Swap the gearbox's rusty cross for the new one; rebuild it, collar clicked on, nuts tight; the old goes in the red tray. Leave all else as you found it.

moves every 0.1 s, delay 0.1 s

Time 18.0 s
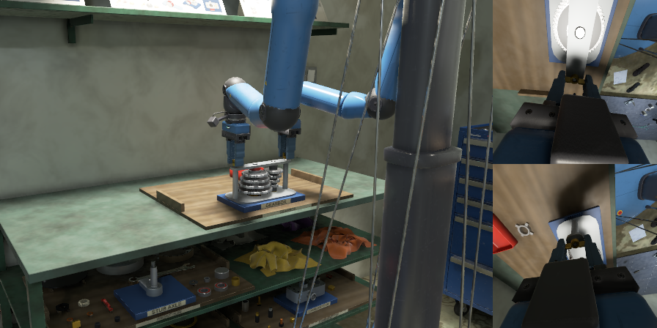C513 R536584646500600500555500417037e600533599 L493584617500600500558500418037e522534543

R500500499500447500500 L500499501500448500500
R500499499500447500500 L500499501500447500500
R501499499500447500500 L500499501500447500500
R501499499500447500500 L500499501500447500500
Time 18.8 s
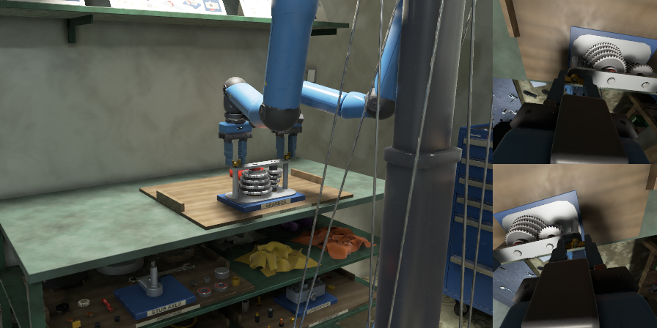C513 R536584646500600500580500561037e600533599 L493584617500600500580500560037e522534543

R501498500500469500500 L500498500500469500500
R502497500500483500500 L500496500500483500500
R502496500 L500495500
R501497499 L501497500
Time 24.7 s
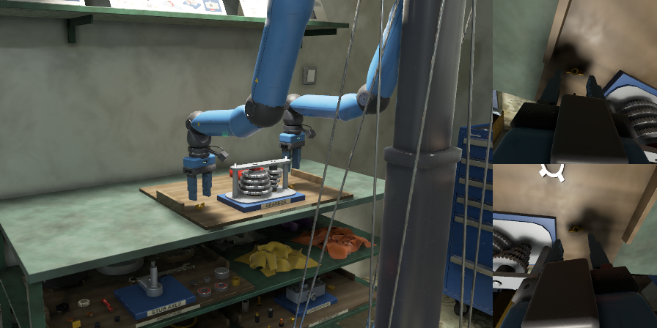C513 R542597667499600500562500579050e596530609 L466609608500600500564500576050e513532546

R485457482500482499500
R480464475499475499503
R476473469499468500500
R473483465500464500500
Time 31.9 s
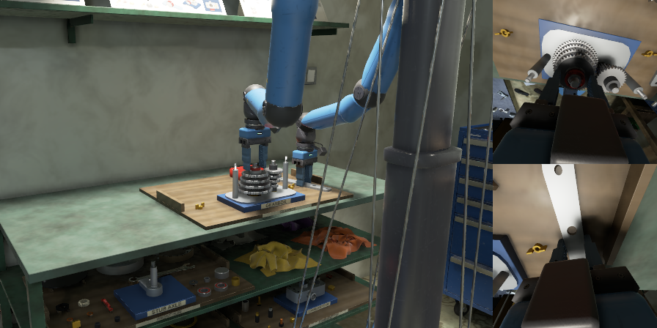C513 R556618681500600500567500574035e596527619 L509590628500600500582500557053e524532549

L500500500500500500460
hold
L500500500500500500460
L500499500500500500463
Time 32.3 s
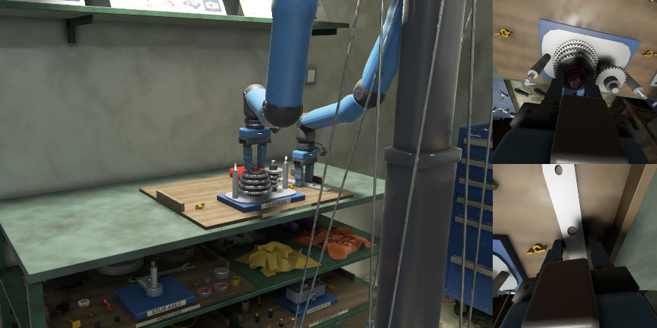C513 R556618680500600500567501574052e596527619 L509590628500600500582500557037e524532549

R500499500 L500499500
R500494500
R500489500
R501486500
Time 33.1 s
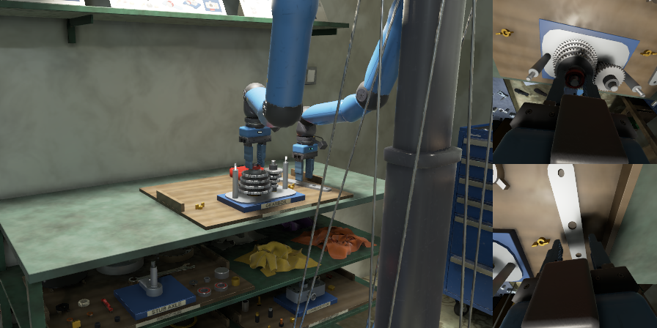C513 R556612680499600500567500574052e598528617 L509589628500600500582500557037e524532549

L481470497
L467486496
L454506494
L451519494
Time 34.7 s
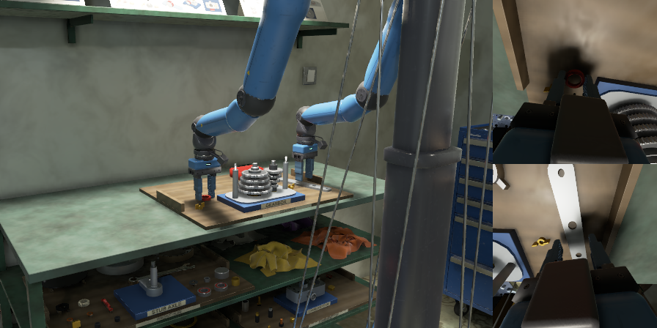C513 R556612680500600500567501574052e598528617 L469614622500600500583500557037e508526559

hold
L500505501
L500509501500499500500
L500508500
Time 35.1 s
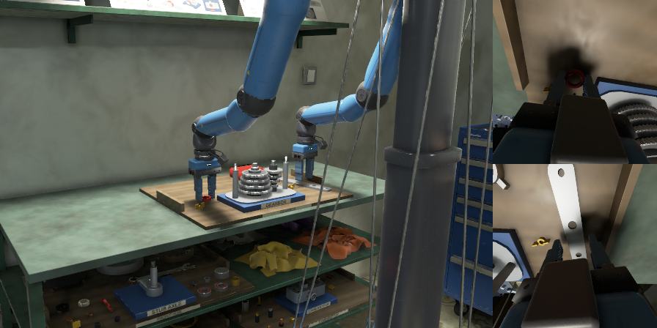C513 R556612680500600500567501574052e598528617 L469615622500600500583500556037e507526560

L500506500501500500515
hold
hold
hold
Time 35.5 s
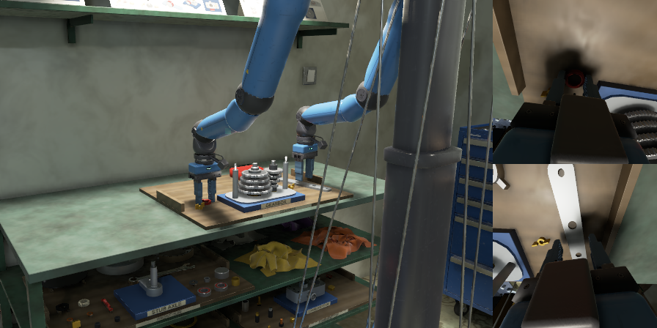C513 R556612680500600500567501574052e598528617 L469618623500600500582500557044e507525561

L500498501
L500490501
L501480500
L505468501500499500500
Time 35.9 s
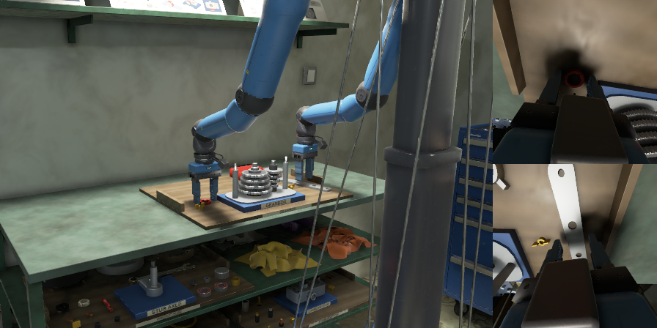C513 R556612680500600500567501574052e598528617 L469616623500600501582500557052e507526560

L511461503501498501500
L522462506502497502500
L532466509503496502500
L537471511504495503500
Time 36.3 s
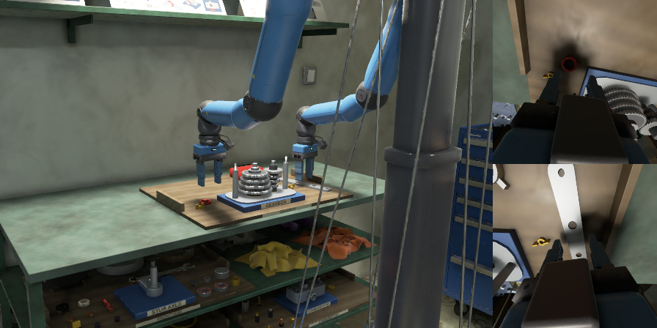C513 R556612680500600500567501574052e598528617 L474600624498600503580500559052e513529554

L539474512504495503494
L541477513504495503500
L542479513504494503500
L543482513504494503500
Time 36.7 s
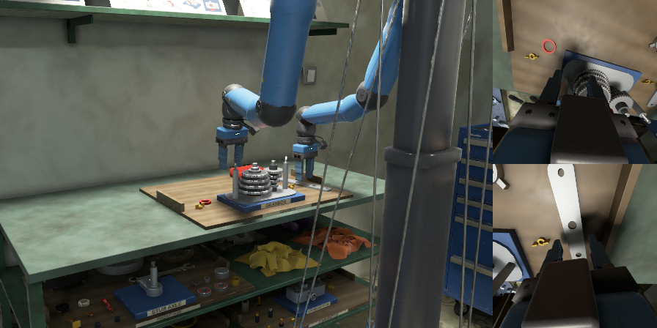C513 R556612680500600500567501574052e598528617 L491588630493599509576500565047e521532549

L543485513504494504500
L544489513504494504500
L544492513504494504500
L538496512504495503500
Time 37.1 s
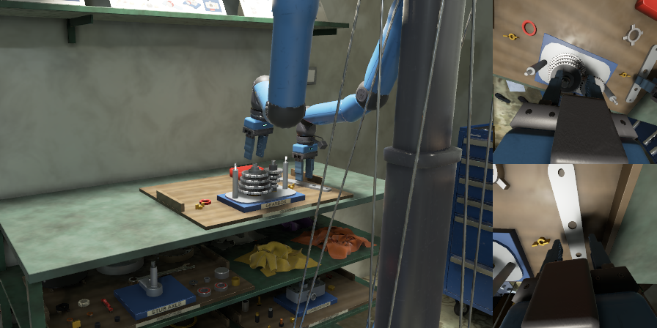C513 R556612680500600500567500574052e598528617 L510581636485598514569500572046e526532548

L529500509503496502500
L515501505
hold
L500500500500500500500
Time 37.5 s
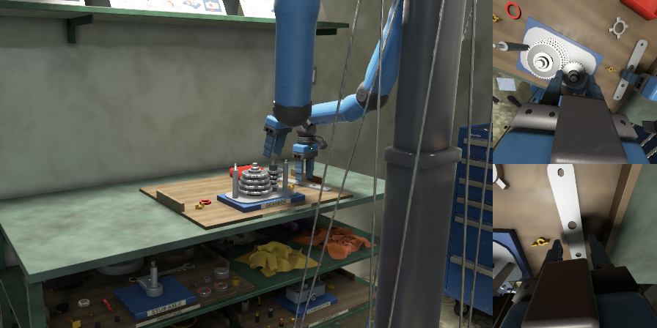C513 R556612680500600500567501574052e598528617 L523581640480597517565500576046e530532550

hold
L500501500
L500509500
R500500500501500499500 L499517499
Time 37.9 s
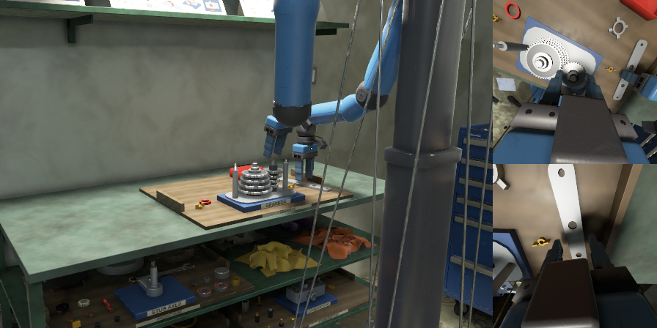C513 R556612680500600500567500574052e598528617 L523581640480597517564500576046e530532551

L499520499
L499519500
L499514500
L500508500
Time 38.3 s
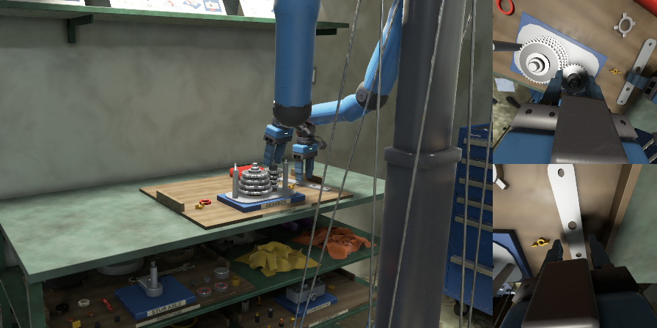C513 R556612680500600501567499574052e597528617 L523588640480597517564500577046e530532550

L501504500
hold
hold
L500500500500501500460
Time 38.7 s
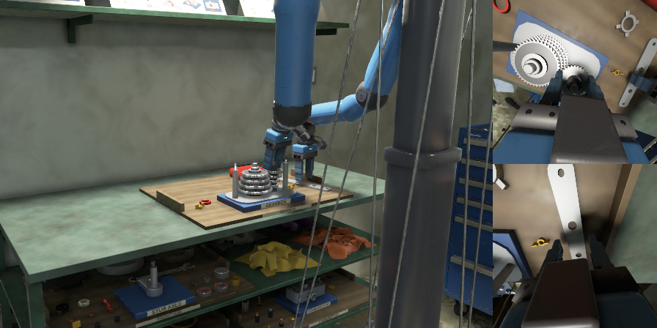C513 R556612680500600501567499574052e597528617 L523592640480597517564500576046e530532550

L499500499500501500460
L499500499500500500460
L500499500
L501499500500500500460
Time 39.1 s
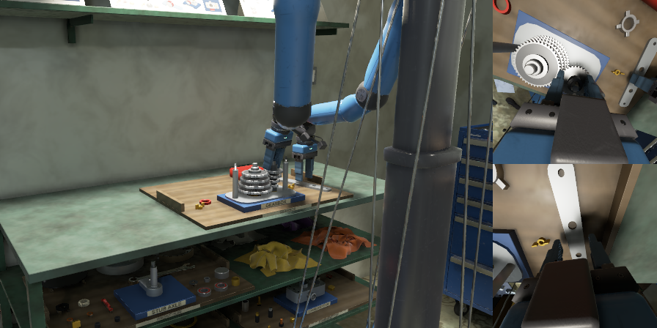C513 R556612680500600501567499574052e597528617 L523592640481597517565500576033e530532550

L500500500
L500498500
R500499500 L500488500
L500476500
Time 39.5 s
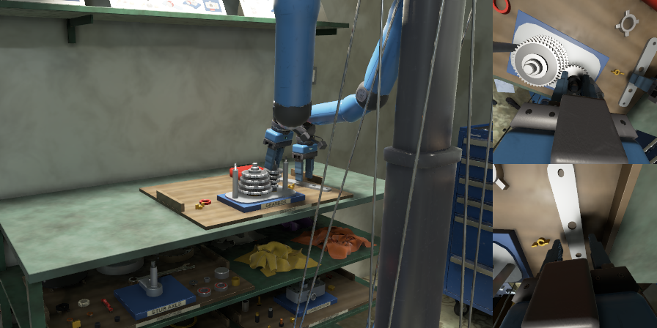C513 R556612680500600501567499574052e597528617 L523591640480597517565500576027e530532550

L500465500
L500459499
L500458499
R500498498 L500460500
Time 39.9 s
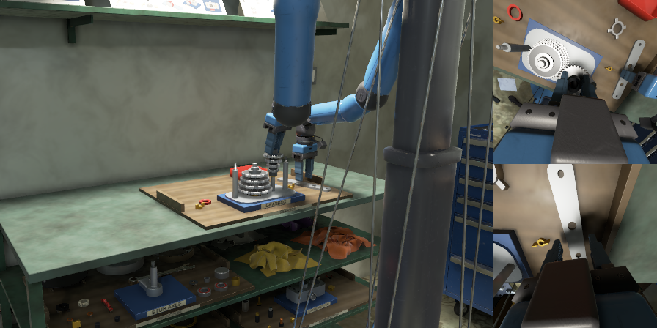C513 R556612681500600500567499574052e597528617 L523576640481597517565500576027e530532551

R496491495 L500460500
R491482490500501501500 L499460500
R484474482501502501500 L489469500500501501500
R478468474501503501500 L478484500500503500500
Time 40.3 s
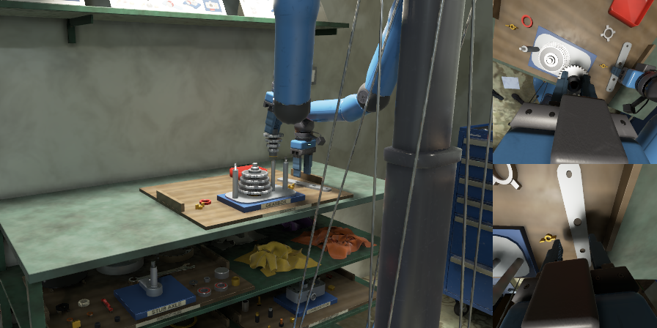C513 R553606678500600501568500573052e598529614 L522560640480597517565500576027e530531554

R474467470501504501500 L468504501501504500500
R472468469501504501504 L460519502501505500500
R471471468501504501500 L458526501500506500500
R470473467501504502500 L458527501500505500500
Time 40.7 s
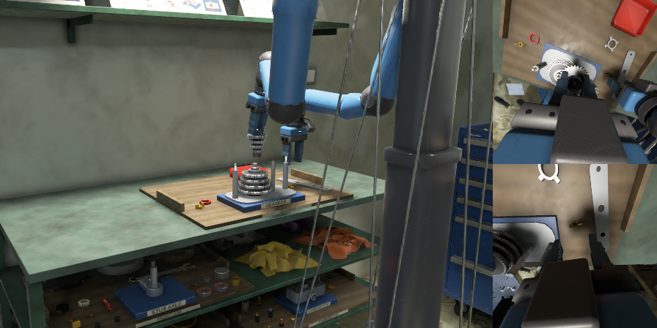C513 R542592664498600503572499569052e599531606 L507564641482597519570499571027e526531554

R470475466501504502500 L460528501500505500500
R470478464501504501500 L460528501500506501500
R468482463501504501500 L460527501500506501500
R467486463501505502500 L460527501500505500500
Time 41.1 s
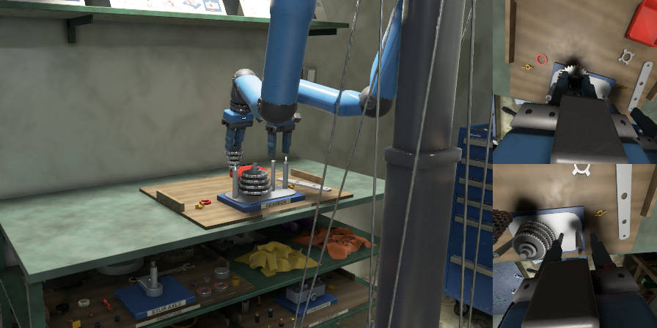C513 R528582649497600506577499564056e596532601 L488578641483597520576500565027e521531553

R466492462501505502500 L460527501500505500500
R467499463501504501500 L461526501500505500500
R472504468501503501500 L467522501501504500500
R479507475500503501500 L475516501501503501500
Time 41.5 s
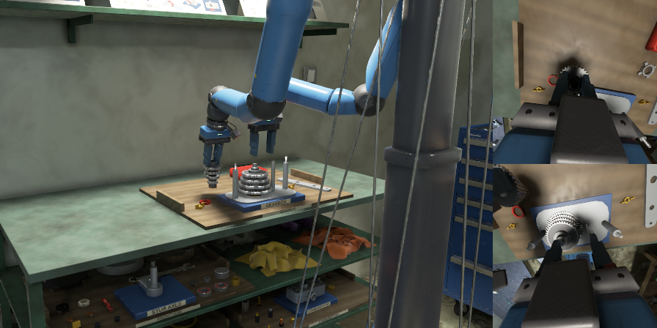C513 R513579633495600509581499559056e590531598 L470591642485597521581500559027e514529557

R489505486500502501500 L487507500500502501500
L497500500
hold
hold
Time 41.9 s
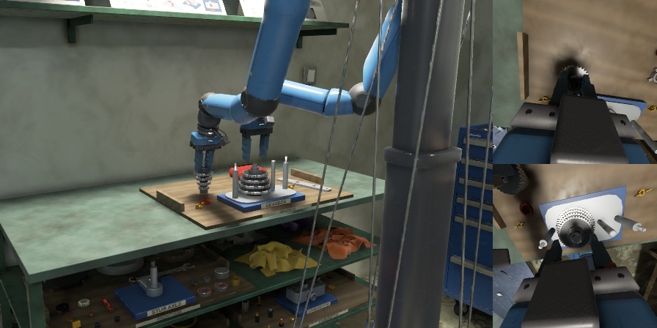C513 R509581628495599509582499557056e587530597 L465595642485597521582500557027e511527559

hold
hold
hold
R500509499500500501500 L501502499
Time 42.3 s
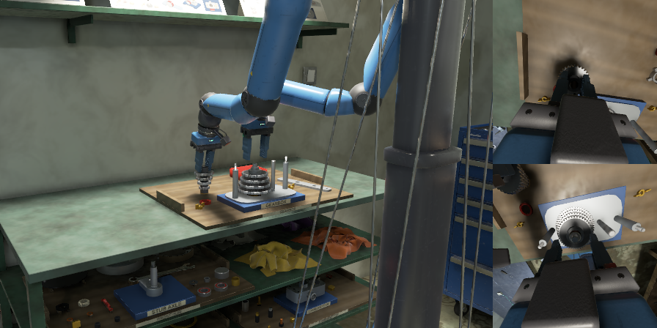C513 R509581628495599509582499557056e587530597 L465595642485597521582500557027e511527559

R501519499 L501507499
R502522499 L501506500
R501519499 L501505501500500500519
R501514499 L501502500
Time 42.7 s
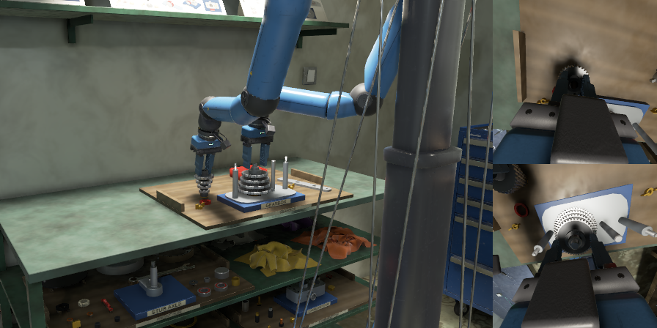C513 R509589628494599509582500557056e588530596 L465598642485596522582500557027e510527560

R501509499
R500505500
R500501500
R500501500500500500460
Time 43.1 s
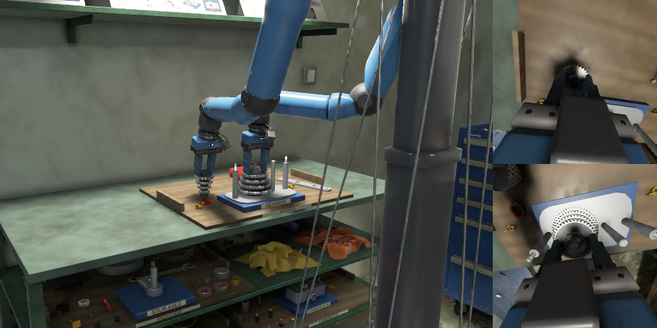C513 R509592628494599509582500557056e588530596 L465598642485596522582500557044e510526560

R500501500499500500460
R500501500499500500460
R500501500500500500500
R500501500500500500460
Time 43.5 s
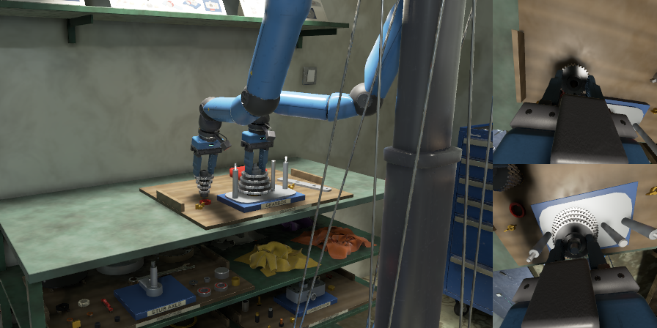C513 R509592628494599508582500557042e588530597 L465598642485597522582500557046e510527560

R500501500500500501490
R500496500500500501490
R500486500500500500490
R500474500 L500494500
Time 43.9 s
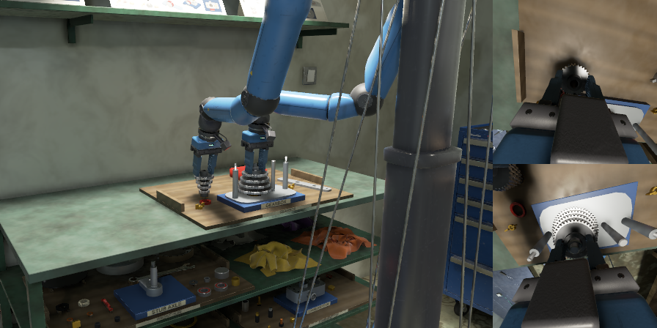C513 R509591628494599508582500557042e588530597 L465598642485597521582500557046e510527560

R500465500 L500484499
R507463503 L504472498
R520466509 L511463496499500499500
R533474514 L523466493498500498500
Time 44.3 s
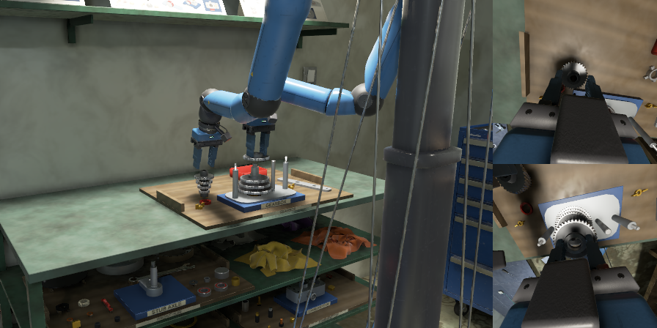C513 R511577629494599508582500557042e589530597 L466589642485597521582500557046e511527559

R542485519 L538480488497500498500
R546493521 L548491485496500497510
R547497522 L551496483495500497500
R546502521 L551499482495500497500
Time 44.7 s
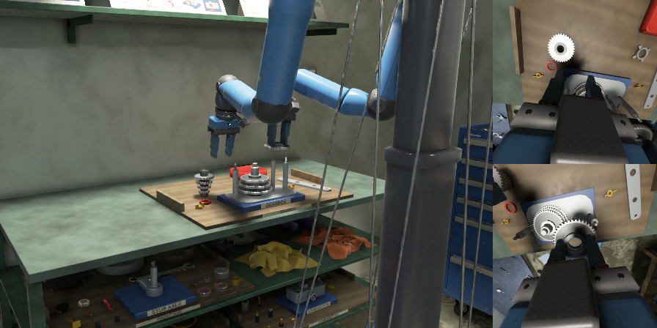C513 R530571637494599508582501557042e600533596 L484581636489598517582499557046e517530553

R545508520 L550501482495500497500
R541517519 L545501484496500497500
R536527517 L538501487497500497500
R530536514 L525500492497500498500
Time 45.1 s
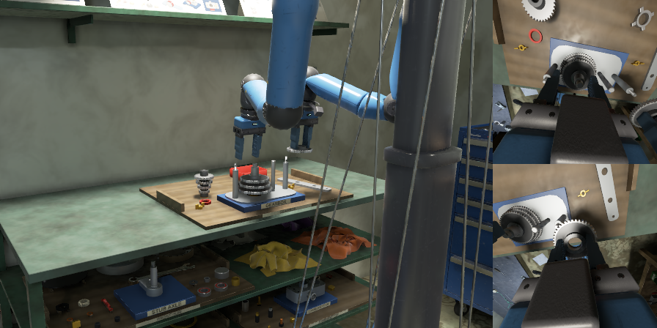C513 R549577646494599508582501557042e611535591 L504581629493599511582500557056e524533546

R523542511 L511500496
R516546507
R511548504
R506545503
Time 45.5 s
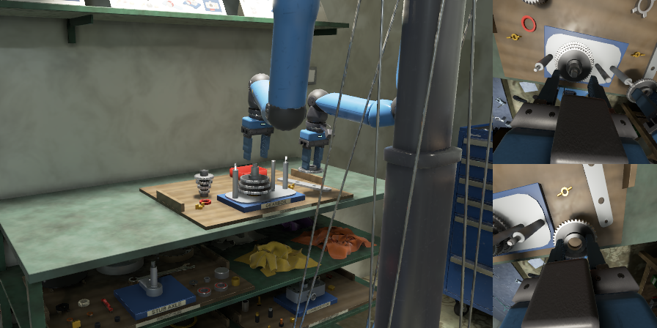C513 R558597650494600508582500557042e616535588 L509581628494599509582500557056e525533544

R503540501 L500500500
R501527500
R500511500
R500501500
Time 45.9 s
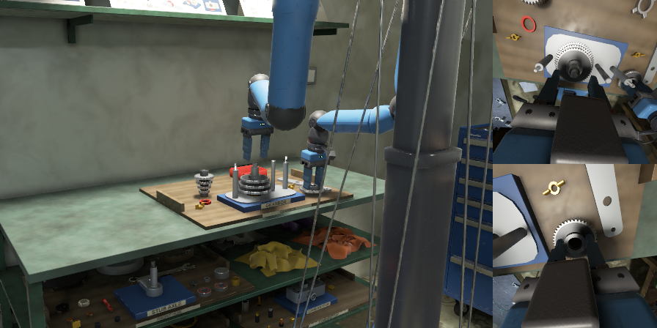C513 R560612651494599508582500557042e616535588 L509581628494599509582500557056e525533545

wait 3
R500499500
hold
hold
L500499499
hold
hold
R500503499 L500513500
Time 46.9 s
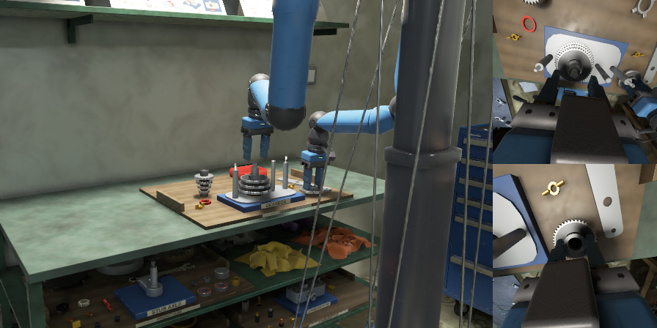C513 R560612651494599508582500557042e615535589 L509581628494599509582500557056e525533544

R500508499 L500526500
R500507500 L500529499
R500505500501500500514 L500526499
R500503500 L500520499
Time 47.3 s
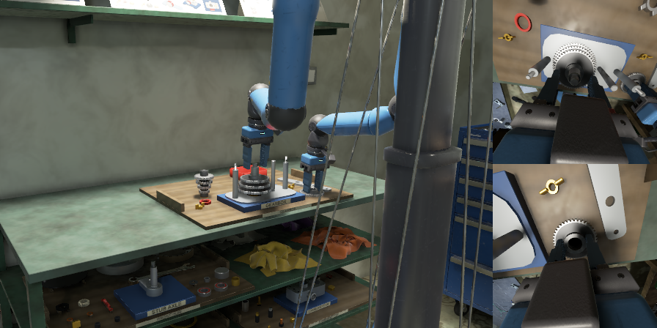C513 R560615651494599508582500557042e615535589 L509590628494599508582500557056e525534544

R500501499500500500500 L500513499
L500506500
hold
hold
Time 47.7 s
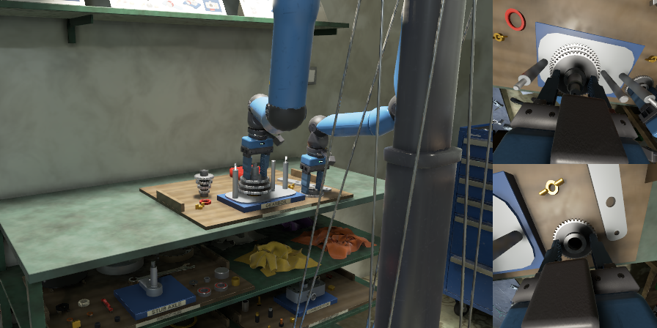C513 R559616651494599509582500557056e615535589 L509597627494599508582500557056e525533544

L500500500500500499460
L500500500500500499460
L500500500500500500460
L501500500500500500460
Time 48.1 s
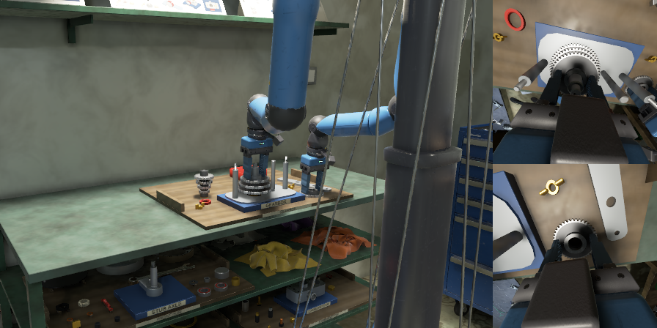C513 R559616651494599509582500557056e615535589 L509597627495599509582499557043e525533544

L500500500500500500490
L500500500500500500490
R500494500 L500500500500500500490
R500482499
R498469499 L500495500
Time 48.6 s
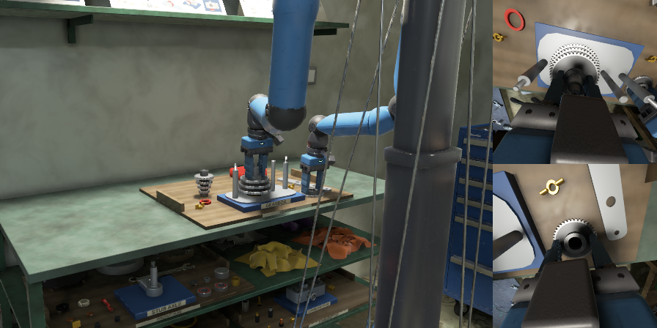C513 R559615651494599509582500557056e615535589 L509597627494599508582500557041e525534544

R495458498 L500485500
R490453495 L500474500
R485454492 L500469500
R477459489 L500463500
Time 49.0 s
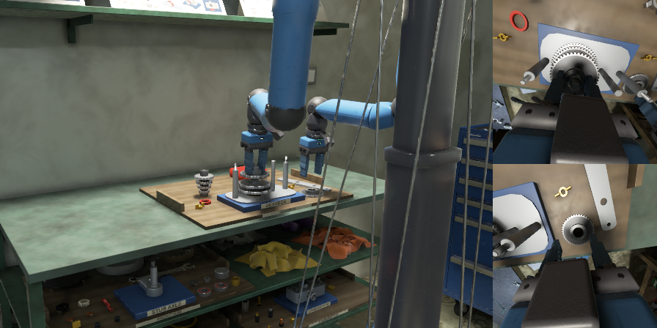C513 R557598650494599509582500557056e616536587 L509591627494599508582500557041e525534544

R469465486 L499459499
R463474483 L492463492
R458483481 L481474479
R456491479 L472486468
